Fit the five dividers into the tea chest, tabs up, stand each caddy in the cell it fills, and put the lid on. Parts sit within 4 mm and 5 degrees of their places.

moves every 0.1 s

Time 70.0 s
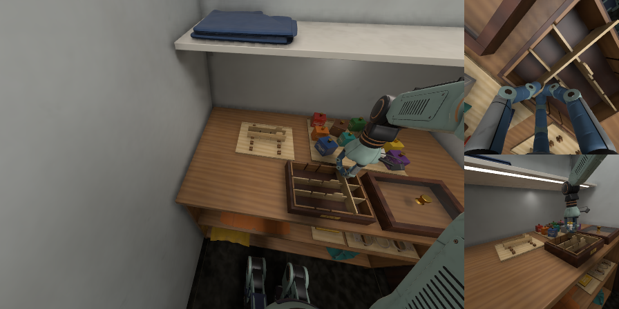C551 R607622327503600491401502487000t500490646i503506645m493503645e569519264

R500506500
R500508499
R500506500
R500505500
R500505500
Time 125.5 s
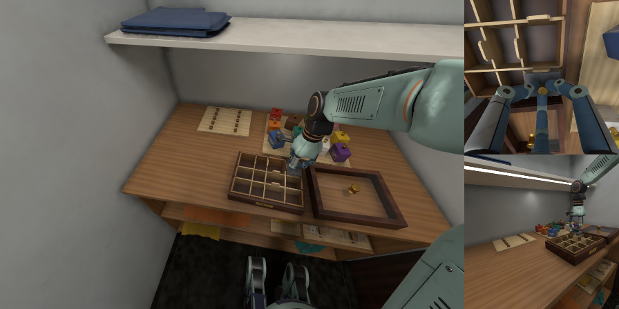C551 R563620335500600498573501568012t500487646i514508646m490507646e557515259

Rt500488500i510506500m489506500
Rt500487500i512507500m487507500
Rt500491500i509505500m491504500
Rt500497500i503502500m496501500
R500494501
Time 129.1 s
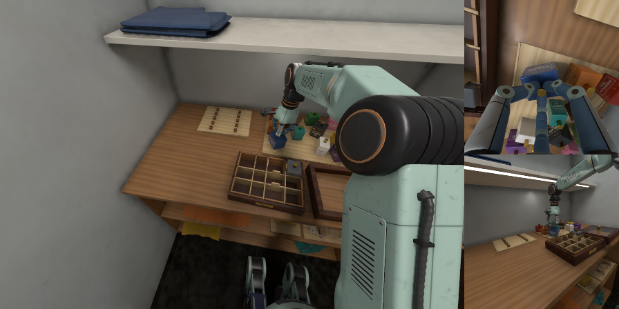C551 R555618374500600506546494589009t500488646i510506646m488507645e555536287

R496480471503500499500t500506497m508495496
R496471468503499499500
R495466467501497500500t500507496i490495494m509494495
R494473467499491500500t500508496i488494494m511493494
R493486467498485499500t500509496
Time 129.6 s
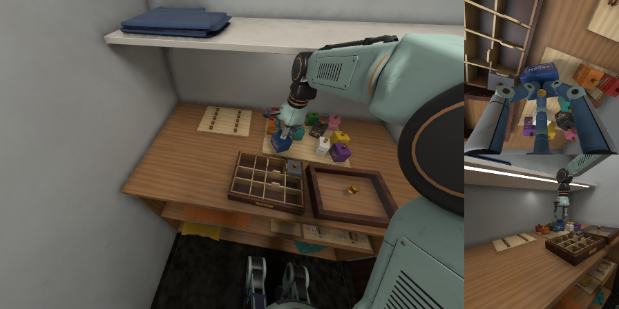C551 R552604357500600509537491592008t500489645i509506645m488507645e554520269

R493494467497482499500i489494494
R493497469496482500500m512494494
R493497469497482500500
R493498470498482500500
R493498469498481500500
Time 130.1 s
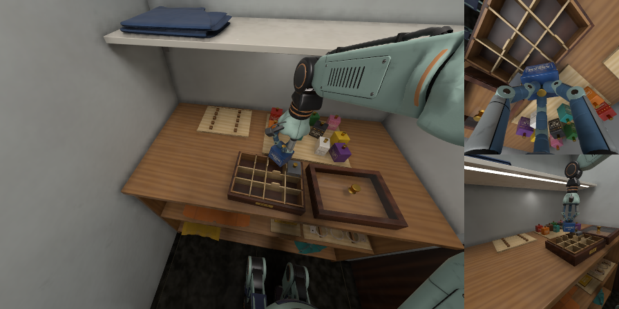C551 R548603340499600505503495600008t500489646i509506646m488507646e554513255

R493498469499481500500
R493497469499482500500
R493497469499482500500
R493498469499482501500
R493498469500482501500
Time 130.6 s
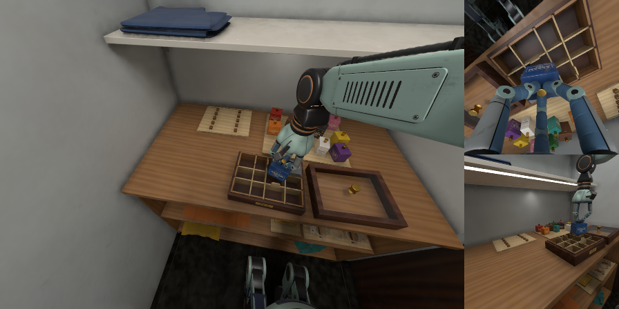C551 R544601325497600504472496596008t500489646i509506646m488507646e555508241

R493498470500483500500
R494499473500484500500
R495502478499486500500
R496505482499489500500
R497508489500494500500
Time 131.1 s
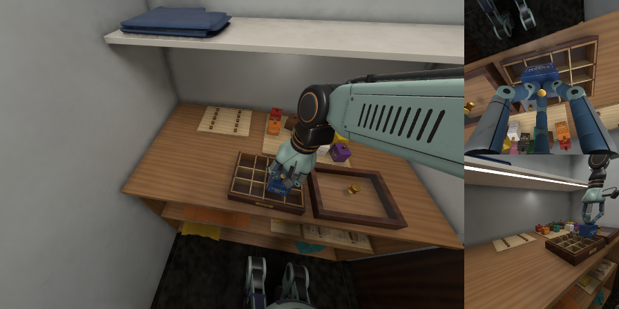C551 R541602311496600503447495585008t500489646i509506646m488507646e557506230

R499509495500498500500
R500506499499499500500
R500503500
R500501500
hold
hold
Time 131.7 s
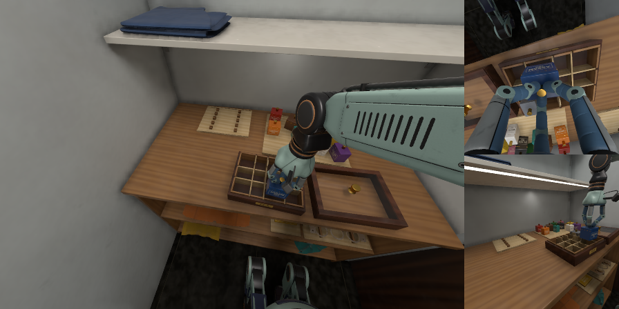C551 R541605310496600502445496583008t500489646i509506646m488507646e557506230

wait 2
R499501499500499499500
R498502498499496497500
R498503498499496497500
R499504499
R500505500500499499500
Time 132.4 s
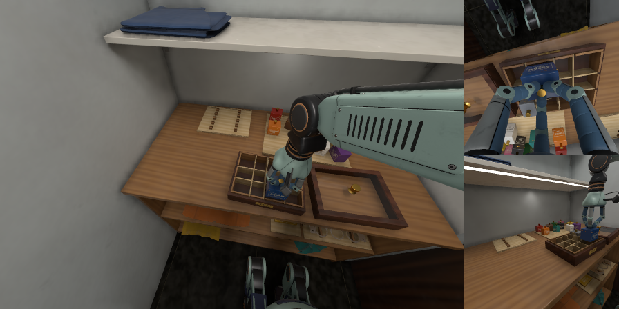C551 R540606309499600501441498581008t500489646i509506646m488507646e557506231

R500505501
R500505502500500500500
R500504501
R500504500
R500504500
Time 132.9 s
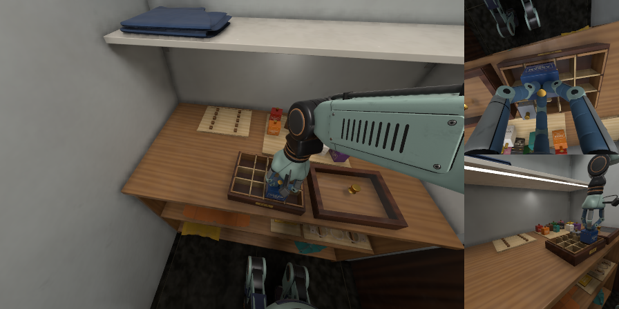C551 R540609310499600501441499581008t500489646i509506646m488507646e556507233

R500505500
R500505500
R500505500
R500505499
R500505499
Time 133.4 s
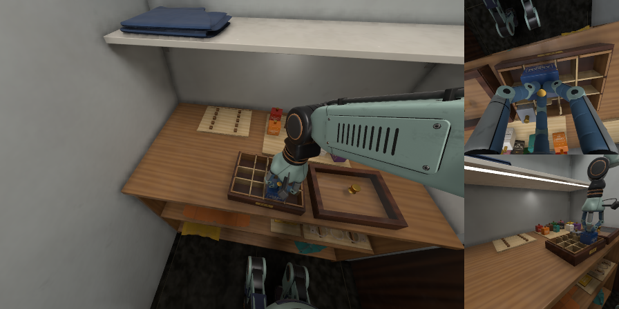C551 R540612310499600501441499581008t500489646i509506646m488507646e556507234

R500505500
R500505500
R500505500
R500505500
R500505500
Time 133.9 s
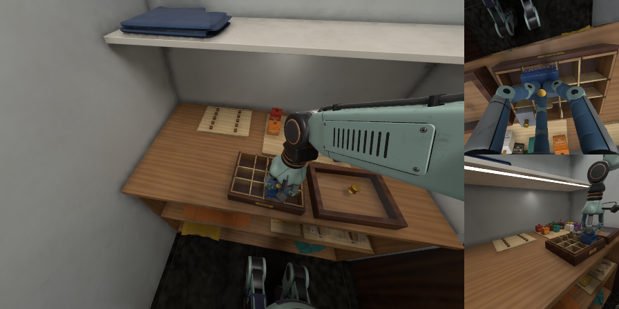C551 R540615310499600501441499581008t500489646i509506646m488507646e556507236

R500505500
R500506500
R500506500
R500505500
R500505500
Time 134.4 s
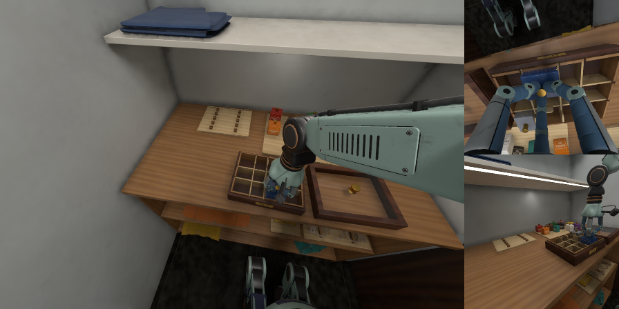C551 R540618310499600501441499581008t500489646i509506646m488507646e555507237

R500505500
R500505500
R500505500
R500504500t499509495i489495494m513495493
hold
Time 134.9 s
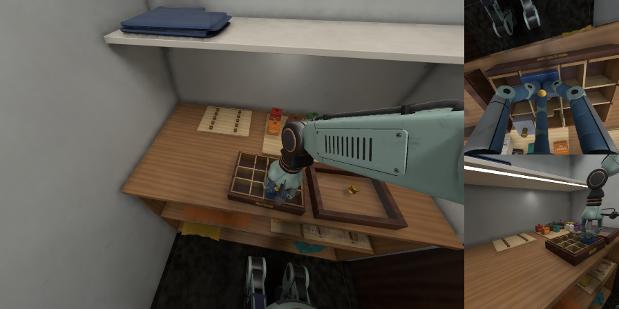C551 R540620310499600501441499581008t500489645i509506646m488507646e555508239

hold
R500500500t499508496m512494494
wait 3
Rt499505497i493497496m507497496
Rt500501500i499499500m501499500
Rt500498500i501501500m499501500
Rt500496500i503502500m497502500
R500501499t500492500i508504500m494504500
Rt500490500i509505500m493504500
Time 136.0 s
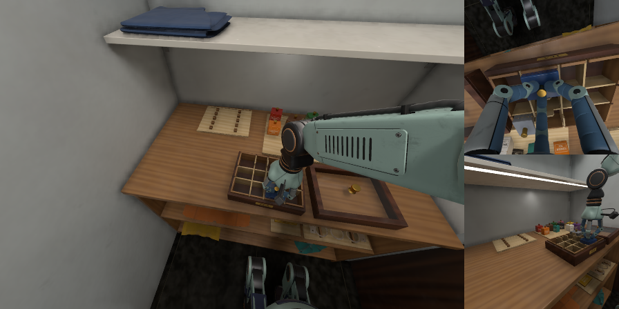C551 R540620310499600501441499581015t500485645i512508646m485509646e555508239

Rt500490501i510504501m492504501
Rt500492502i508503501m493503501
R500497501i505502501m497501501
R502488501t500501500i496498499m504498499
R509482505500502500500t500508497i489494496m511494496
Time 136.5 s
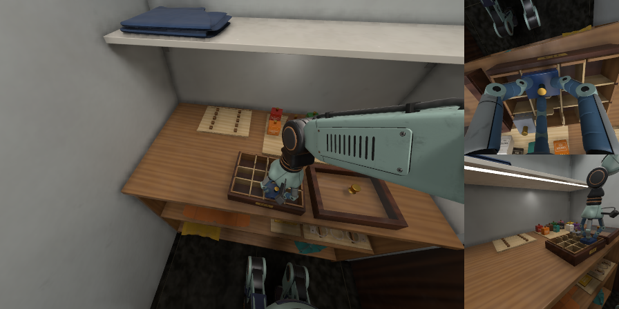C551 R540618310499600501441499581034t500475647i522512646m478512646e555507237

R522486514500506500500t500512495i484491493m515491493
R535494522500510500500t500499501i501501501m499501501
R544499527501513500500t500495503
R548501529501514500500t500494503m492504504
R549501530501514499500
